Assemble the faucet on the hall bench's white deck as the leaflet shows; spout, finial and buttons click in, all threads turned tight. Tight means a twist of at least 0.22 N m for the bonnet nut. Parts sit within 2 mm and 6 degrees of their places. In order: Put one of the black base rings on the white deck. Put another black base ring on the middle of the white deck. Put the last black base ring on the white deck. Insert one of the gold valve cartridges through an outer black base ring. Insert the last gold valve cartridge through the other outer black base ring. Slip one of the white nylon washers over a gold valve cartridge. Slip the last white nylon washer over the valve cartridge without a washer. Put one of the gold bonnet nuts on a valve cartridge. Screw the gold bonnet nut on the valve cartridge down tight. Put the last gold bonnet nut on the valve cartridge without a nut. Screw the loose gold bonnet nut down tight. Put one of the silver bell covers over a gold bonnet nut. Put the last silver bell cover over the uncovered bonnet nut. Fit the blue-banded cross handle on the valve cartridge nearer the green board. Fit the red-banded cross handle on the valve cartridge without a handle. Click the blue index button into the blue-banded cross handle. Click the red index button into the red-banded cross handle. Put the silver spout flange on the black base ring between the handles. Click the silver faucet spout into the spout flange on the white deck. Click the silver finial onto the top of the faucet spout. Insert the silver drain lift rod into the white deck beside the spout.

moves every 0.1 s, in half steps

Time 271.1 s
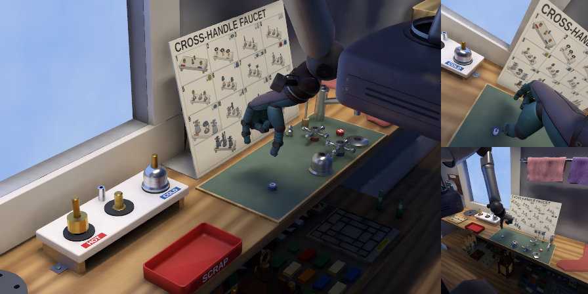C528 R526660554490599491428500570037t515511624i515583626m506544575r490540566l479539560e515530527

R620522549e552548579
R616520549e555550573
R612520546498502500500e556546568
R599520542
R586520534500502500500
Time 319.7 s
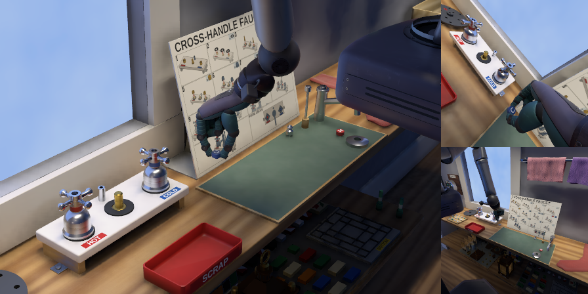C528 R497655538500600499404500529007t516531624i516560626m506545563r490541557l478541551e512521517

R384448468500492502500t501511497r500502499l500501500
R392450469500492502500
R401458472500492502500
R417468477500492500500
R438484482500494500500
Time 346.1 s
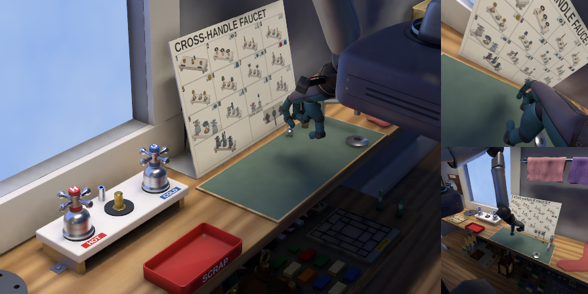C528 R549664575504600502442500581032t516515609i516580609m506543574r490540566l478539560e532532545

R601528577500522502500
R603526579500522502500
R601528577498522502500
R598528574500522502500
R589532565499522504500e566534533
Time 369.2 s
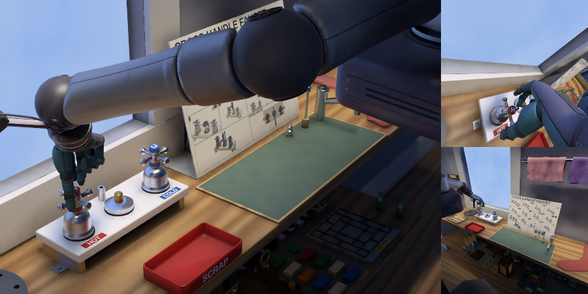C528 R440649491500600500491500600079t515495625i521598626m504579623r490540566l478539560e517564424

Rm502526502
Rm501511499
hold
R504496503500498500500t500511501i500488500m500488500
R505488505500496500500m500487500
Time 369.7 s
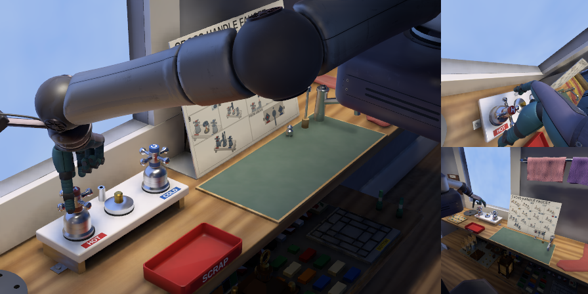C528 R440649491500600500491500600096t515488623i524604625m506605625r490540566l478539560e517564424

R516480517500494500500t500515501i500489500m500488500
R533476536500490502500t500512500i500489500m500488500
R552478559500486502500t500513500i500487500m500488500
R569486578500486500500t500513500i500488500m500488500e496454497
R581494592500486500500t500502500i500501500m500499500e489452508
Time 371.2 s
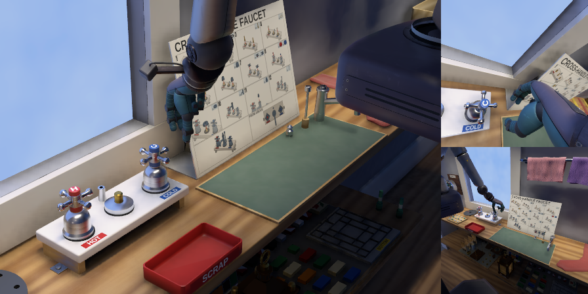C528 R485646543500600501462500592041t515520624i524575626m506575625r490540566l479539560e506513486

R586502597498484502500
R588504599498486500500
R588504599500486500500
R590506599500486500500
R590506597500486502500
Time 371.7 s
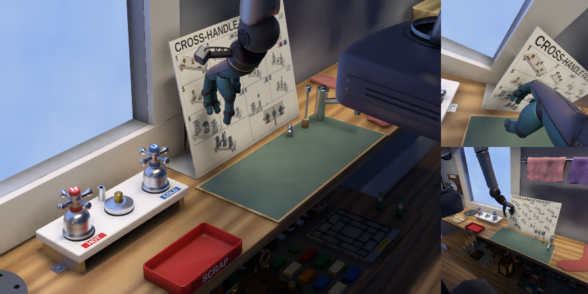C528 R504646564500600500451500587042t515519624i524576626m506576626r490540566l479539560e521509522

R590504599500486502500
R588504597500486500500
R588504599500484500500
R588506597500484500500
R588506599500486500500
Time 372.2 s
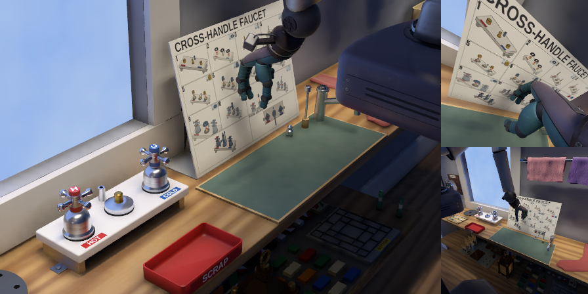C528 R523647586500600500441500581042t515519624i524576626m506576626r490540566l479539560e546510546

R588504597500486500500
R588504597500486500500
R586506595500484502500e668530551
R581506590500486502500e678544540
R569504574500488500500e664546524
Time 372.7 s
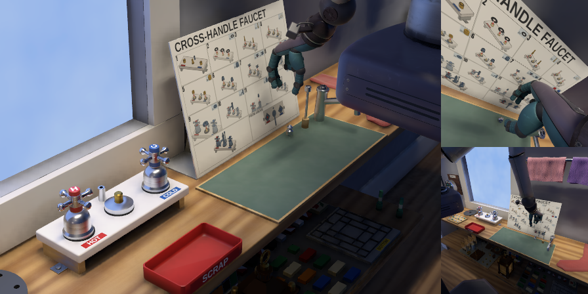C528 R542648607500600499433500574042t515519624i524576626m506576626r490540566l479539560e580516558

R555500559502492500500e626540512
R545500550502494500500e558524505
R540502545502494500500e499510504
R547506552500490500500e463510506
R558508566500488500500
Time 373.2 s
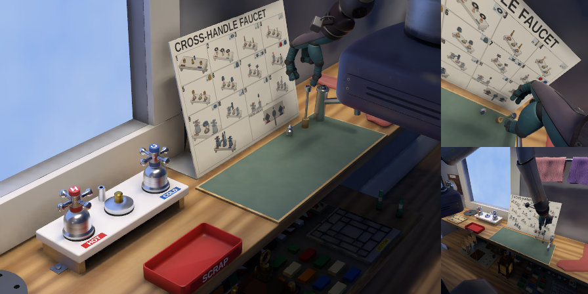C528 R553648620499600500429499570042t515519624i524576626m506576626r490540566l479539560e592522560

R566512571500486500500
R561516564500486500500
R547522548500486500500
R531524533500488498500
R517522519
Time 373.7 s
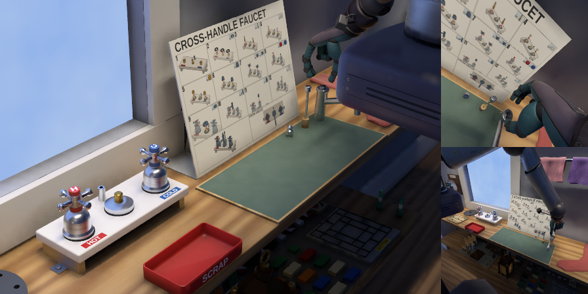C528 R565652633500600500422500562042t515519624i524576626m506576626r490540566l479539560e587532563

R507518509
hold
hold
R500502498
hold
hold
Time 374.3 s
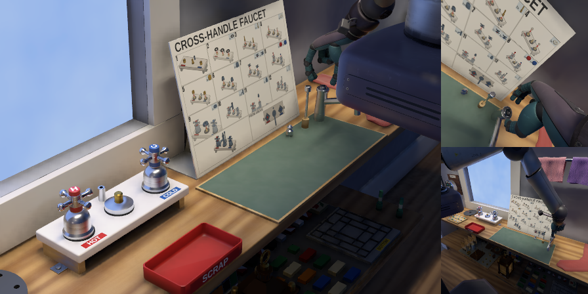C528 R566654634500600500421500561042t515519624i524576626m506576626r490540566l479539560e587535564

hold
hold
hold
R499500496
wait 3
R502508498
R502516498
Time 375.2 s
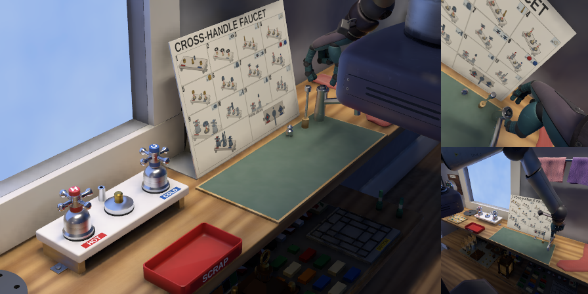C528 R566655634500600500421500561042t515519624i524576626m506576626r490540566l479539560e587535564

R502528498
R500534500
R500534498
R500528498
R500518498
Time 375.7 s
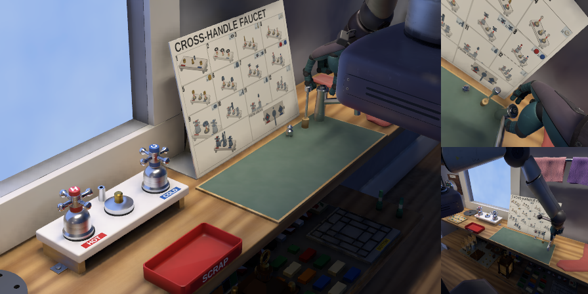C528 R566661634500600500421500561042t515519624i524576626m506576626r490540566l479539560e587541565

R500512498
R500506500
hold
hold
hold
Rt500504500i500493499m500494499
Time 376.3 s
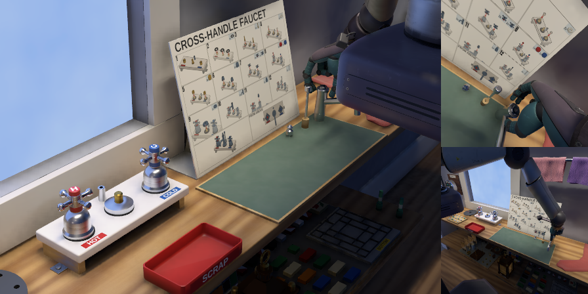C528 R566662634500600500421500561042t515519624i524576626m506576626r490540566l479539560e587542565

hold
Ri500494500m500495500
Rt500503500i500495500m500496500
Rt500503500i500496500m500496500
Rt500503500i500494500m500495500
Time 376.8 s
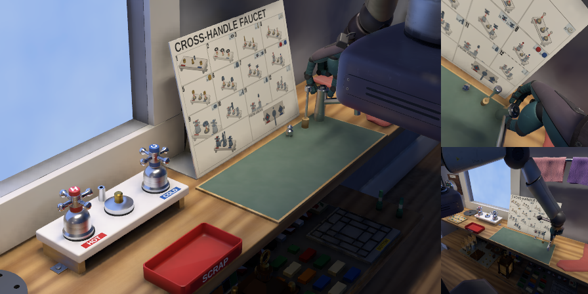C528 R566662634500600500421500561029t515523624i524566625m506568625r490540566l479539560e587542565

Rt500499500i500495500m500496500
Ri500495500m500496500
Ri500499500m500495500
hold
Rt500505499i499497499m500499499r500500499l500500499
Rt501514497i499492497m500495497r500500498l500500498
Rt502523494i498488496m500491495r500500497l501500497
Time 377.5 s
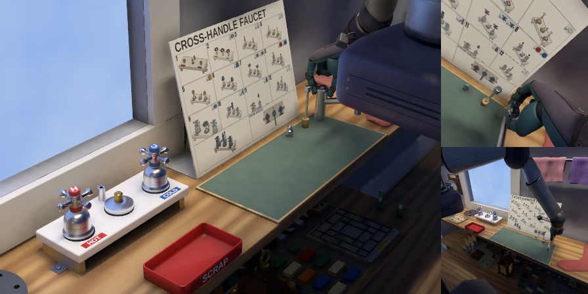C528 R566662634500600500421500561024t515524624i524562625m506563625r490540566l478539559e587542565

Rt501517496i499491497m500492497r500500497
R500498498r500500497l501501497
R500494498r500500497
R500484498r500500497l501500498e509482497
R500466498t502517496i498491498m499492497r500500497l500500498e505468497
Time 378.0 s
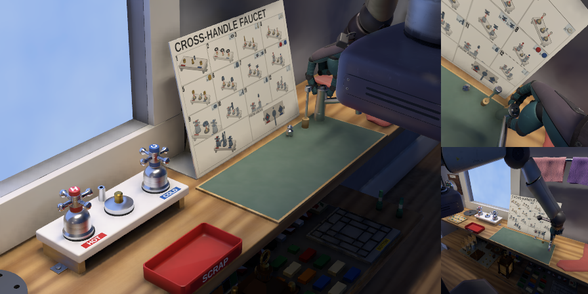C528 R566662634500600500421500561022t514525624i525561625m506563625r490540561l479540555e588542565

R505452495t503519495i498490497m499491496l500500498e507454495
R512448488t503522494i497489496m500490496r500501497l500500498
R523446471t503523493i497488495m500489495l500501498
R530446450
R522446426i498488496r499501499
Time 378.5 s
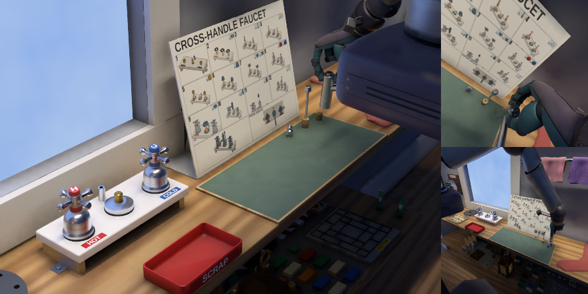C528 R569651629500600500421500561021t515525624i523560625m506562625r491541557l479540552e591529563

R506450408
R480456396r499501499l500501499e536418465
R459464390e538430465
R442474390e541448468
R433482396r500502499e549466473
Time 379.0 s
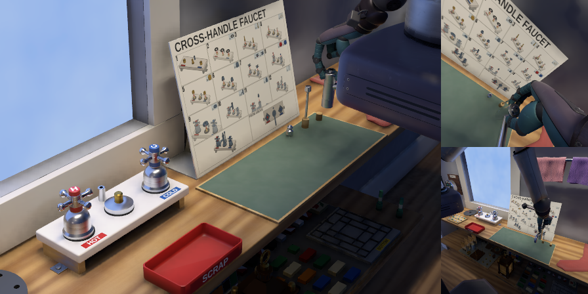C528 R564642608500600501421500561021t515525624i524561625m506562625r490542556l478542551e601513555

R428486404e537482482
R429490412498498500500e475474492
R430494416e415462497
R428496416498498498500
R423494411
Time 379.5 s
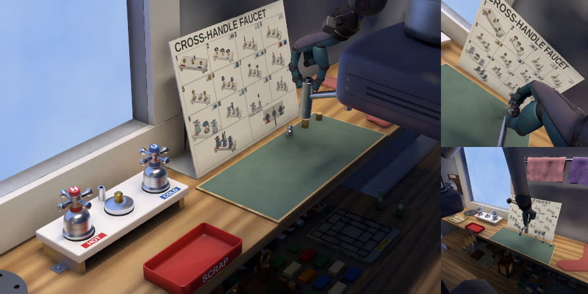C528 R548640588500600500420500560021t515525624i524561625m506562625r490543556l478542551e593506553

R418492404
R414492401
R413492399498502498500
R413492399
R413492399
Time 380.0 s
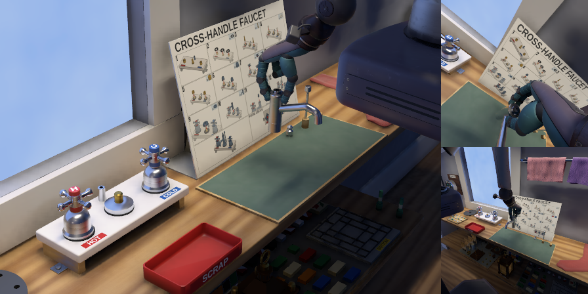C528 R529638567501600499421501561021t515525624i524561625m506562625r490543556l478542551e564500547

R413492399500500498500t501523493m500490496
R411492399
R413492399
R413492399
R413492399498500498500
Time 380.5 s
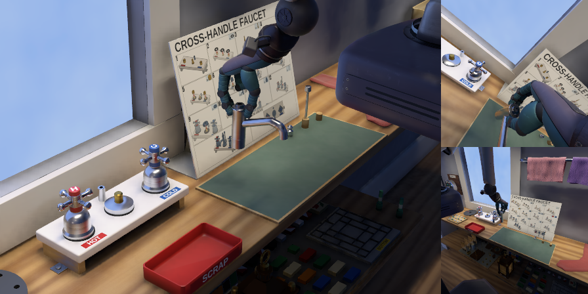C528 R509637545502600499421502561021t514525624i524561625m507562625r490543556l478542551e539498531

R413492397
R413492397
R413492397
R411492399
R410492401
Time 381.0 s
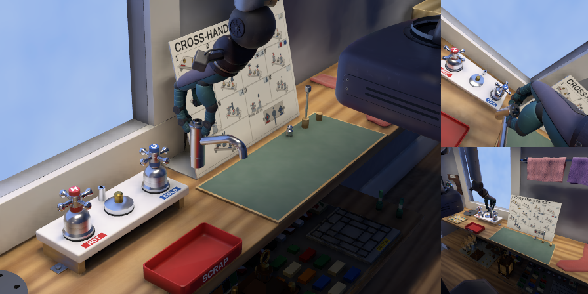C528 R489635522503600498421503561021t514525624i524561625m507562625r490543556l478542551e522496508

R407494406
R405500422
R401506448
R402512477500500498500
R411516502t503522494m499490496
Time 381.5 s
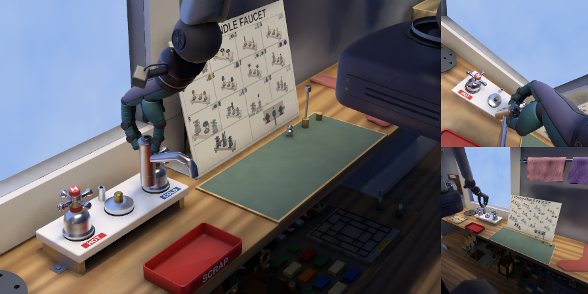C528 R469636508503600498421503561021t514525624i524561625m507562625r490543556l478542551e513500486

R428518517
R450516524
R469512519
R486508512
R495504505
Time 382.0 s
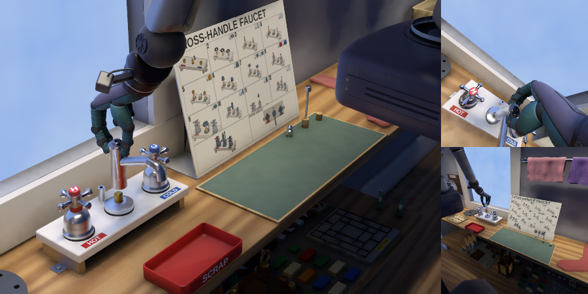C528 R455639511504600498421504561021t515525624i524561625m506562625r490543556l478542551e509506481

hold
R502500500
R504500501498500500500
hold
hold
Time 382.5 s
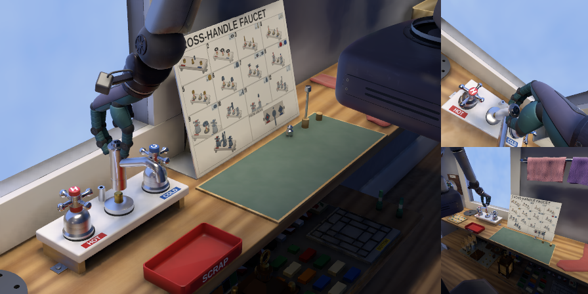C528 R455640511504600498421504561021t515525624i524561625m506562625r490543556l478542551e508507482

hold
hold
R502498500
hold
R504498501
R504498503
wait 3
R502498498500502500500
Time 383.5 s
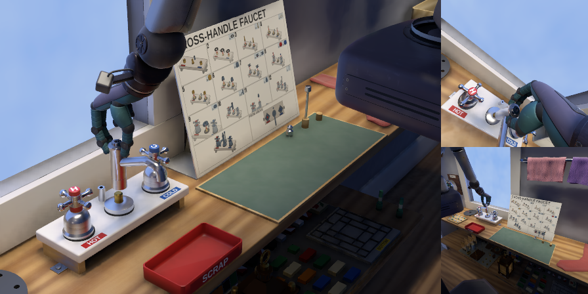C528 R455640511504600498421504561021t515525624i524561625m506562625r490543556l478542551e508507483

R500502500500512500500
R498506500500520500500
R498508498500518500500
R500508498t503523493
R502512500500504500500
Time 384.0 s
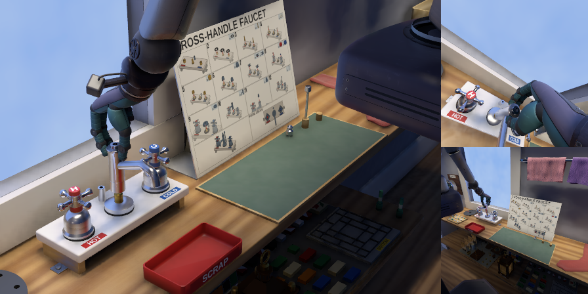C528 R455641511503600498427504568021t515525624i524561625m506562625r490543556l478542551e507510473

R502512502
R502512500
R504512501
R504514501
R504514501
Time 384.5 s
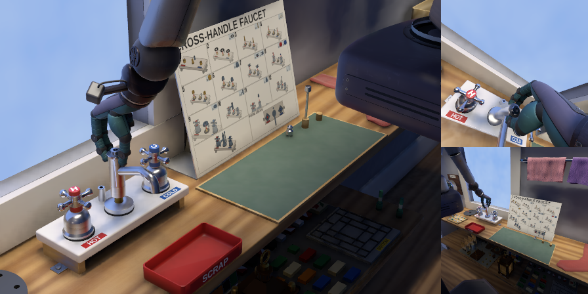C528 R454644511503600498428504569021t515525624i524561625m506562625r490543556l478542551e505512474

R502512500
R502510500
R502506500
R504504501
hold
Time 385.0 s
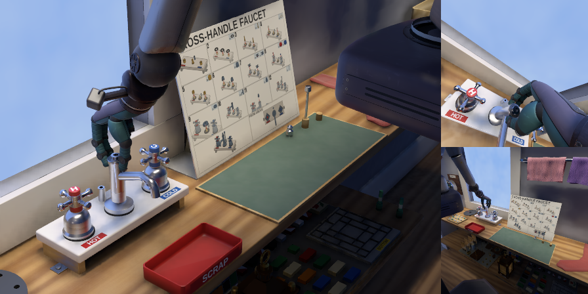C528 R454647511503600498428504569021t515525624i524561625m506562625r490543556l478542551e505514475

hold
hold
R502500500498496500500
R502500500498490500500
R502500502500486500500
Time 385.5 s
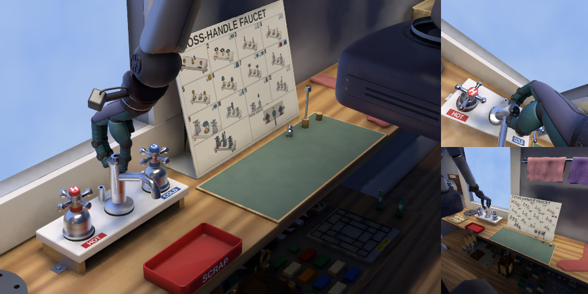C528 R454647511503600497426504567021t515525624i524561625m506562625r490543556l478542551e505514478

R502502500500490500500
R502506500
R502508500
R504508501
R504512499m500491497
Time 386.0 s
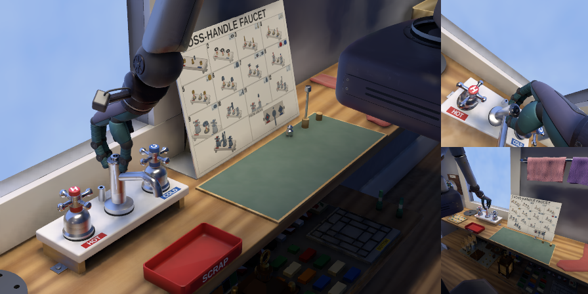C528 R454647512503600498423504564021t515526624i524561625m506562625r490543556l478542551e505513482

R504514499
R504516499
R504518499
R506520499
R507522497
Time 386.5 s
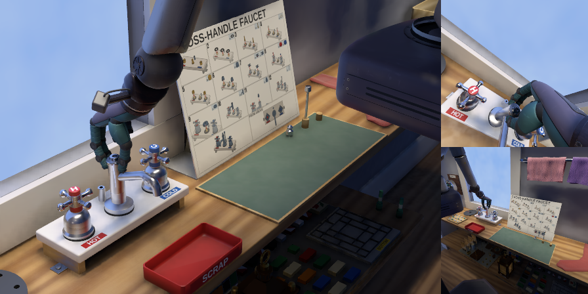C528 R454648512503600498423503564020t515526624i524560625m506562625r490543556l478542551e505514483

R506524499
R506526499m500491496
R506530499
R507532497
R500500500500500500500
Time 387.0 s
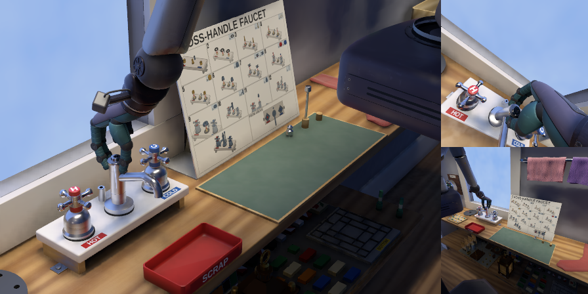C528 R454648512503600498423504564020t515525624i523559625m506560624r490543556l478542551e504514483

hold
hold
hold
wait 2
R500498500
R500494500
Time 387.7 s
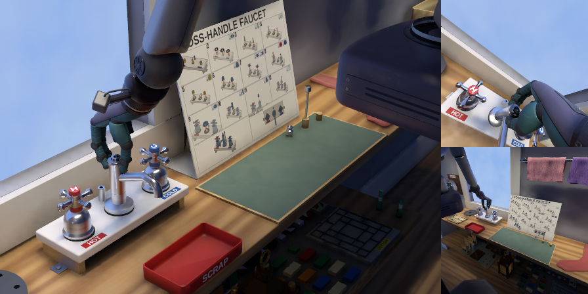C528 R454648512503600498423503564021t515524624i524559625m507561624r490543556l478542551e505514483

R500492502
hold
hold
hold
hold
R502498500
hold
hold
R502498500
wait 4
R502500500t501517496i499492497m499493497
Rt500505499i500498499m500498499
Rt500499500i500501500m500501500
Rt500497500i500504500m501504500
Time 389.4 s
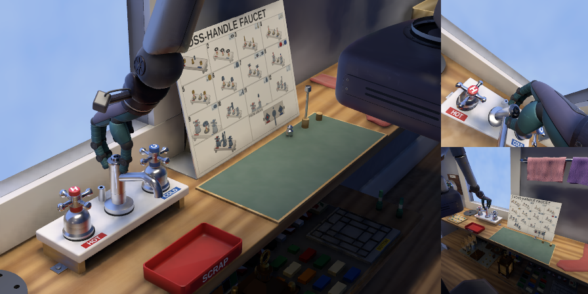C528 R454648512502600498423503564023t515523624i524560625m506562625r490543556l478542551e505514483

Rt500496500i500507500m500507500
Rt500491500i500516500m500514500r500499502l500499501
Rt500493500i500512500m500511501r500498506l501498505
Rt500496500m500506501r500498504l500498504
Rr500498506
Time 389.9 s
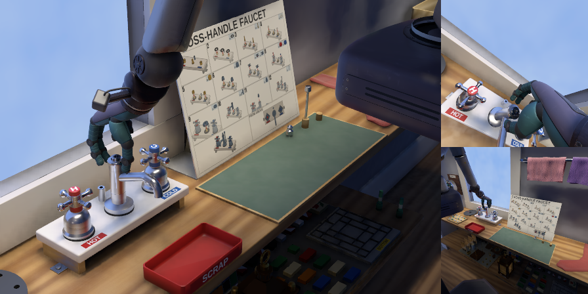C528 R454647512503600498423503564043t515517624i524575625m507575625r490541559l478540554e505513483

Rr500499505l501499503
Rt500497500l501499503
R502496500
R500490500r500500501l500500502
R500484500r500500501
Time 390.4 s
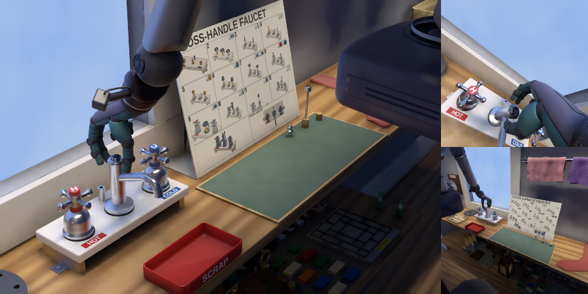C528 R454647512503600498423504564045t515515624i524575625m507575626r490540565l479538558e505513482

R500480502t500503500
R502478502
R502476502
R502482500
R502486500
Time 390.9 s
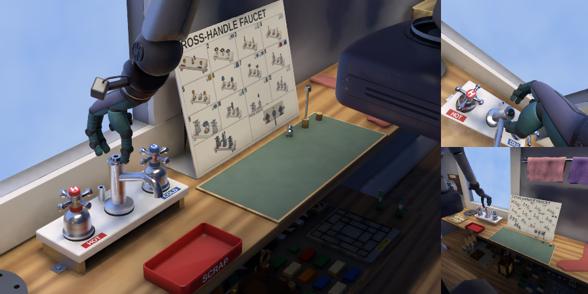C528 R454642512503600498423503564043t515518624i524575625m507575626r490540566l479539559e507509480

hold
hold
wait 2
Rt500497501i499505501m499495497
Rt500487502i497516502m498479485
Rt500477500i494524500m499473469
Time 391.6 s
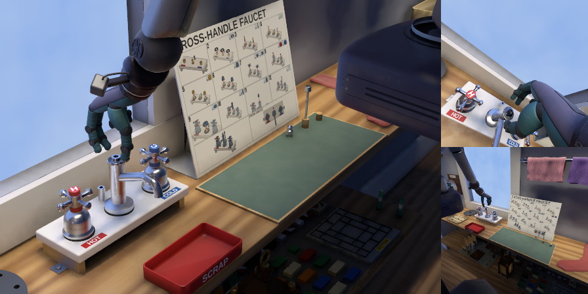C528 R454641512503600498423504564046t515513625i523582627m505567621r490540566l479539559e507509480

Rt500475498i493524497m501476456
Rt500482497i494515497m501488469
Rm501497482
Rm500500493
hold
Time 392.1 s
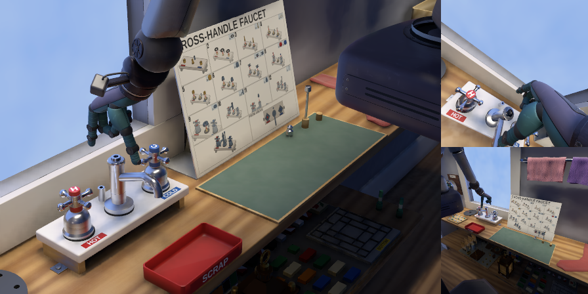C528 R454641512503600498423504564071t515488623i515604624m506544576r490540566l479539559e507509480

hold
hold
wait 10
R502490500t500504501i500498501
R506480503500498500500t500517501i500488501
R514464512500494500500t500517501
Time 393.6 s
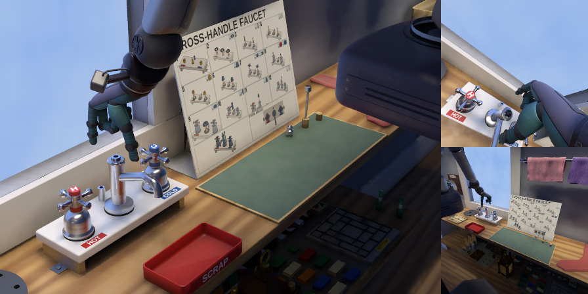C528 R454639512503600498423503563057t515498624i515596626m506544574r490540566l479539559e508507479

R526456526500494500500t500513500i500488500
R545458548500494502500t500513500i500489500
R561472564500494502500t500515500i500488500
R576490583500492502500t500515500i500488500
R583506590500492500500t500511500i500488500
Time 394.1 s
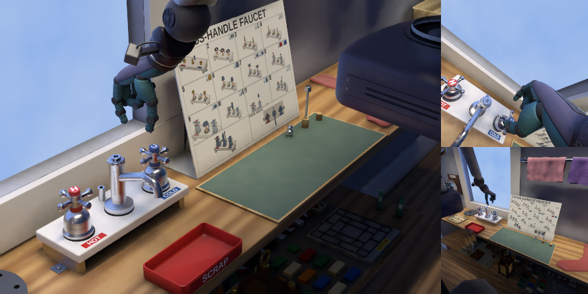C528 R466632525502600498419503559027t515519624i515578626m506544574r490540566l479539559e516498498

R586518595500492500500t500508500i500489500
R586526595500492502500t500503499i500494499m500500499r500500499
R587532593500492502500t500501500i499496500m500499500r501500500
R587538593500492502500t500503499i500494499r500500499
R587540593t501512498i501486497m500500497r500500498l500501498
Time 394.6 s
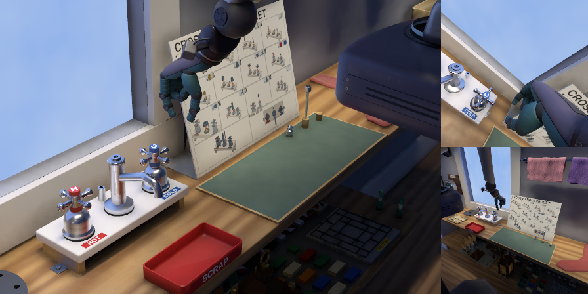C528 R485639546502600499416502554014t515526624i515567625m506543574r490540565l479539559e531502528

R587542593500494500500t500502500i500497499m500501500r499500500l500501500
R587542593502492502500t501508498i501492498m500501498r500500499l500501499
R587542593502492502500t499494502i499508502m500500502r500500502l500500501
R587542593500492502500r500500501
R585542592500494500500
